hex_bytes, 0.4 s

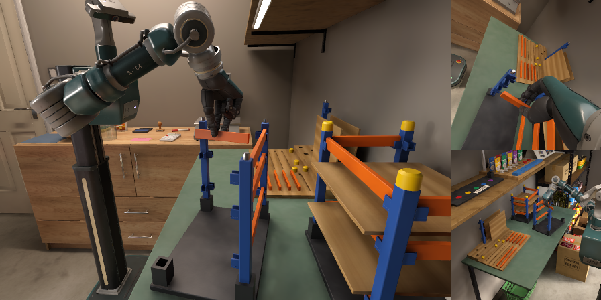R -23 134 556, -3 99 -12, 48 12 87, 3, tips 15 37 124, 24 55 125, 6 55 125, -10 43 55, -22 41 51. Base. Camera 400, -1 31 95, 100 2 0

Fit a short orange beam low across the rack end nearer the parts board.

7D194DC3E8757E75DAFFF800800800800800800800800800800800800800800800800800800
